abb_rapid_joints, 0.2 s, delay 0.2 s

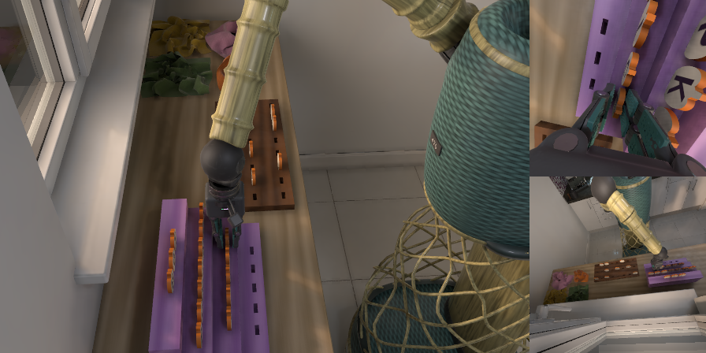R joints 130 -3 34 104 -41 -38 151, 671 79 85, 0 -1 -100, 100 -3 0, 21. Torso joints 665. Camera 669 877 1026, -7 -72 -69, -100 9 1
MoveAbsJ [129.6,-2.6,33.5,103.7,-41.2,-38.2,151.0], vmax, fine, tool0;
g_MoveTo 21.5;
Set_torso [664.6];

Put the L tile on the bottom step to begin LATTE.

MoveAbsJ [131.4,-1.0,35.1,104.1,-40.8,-40.8,150.6], vmax, fine, tool0;
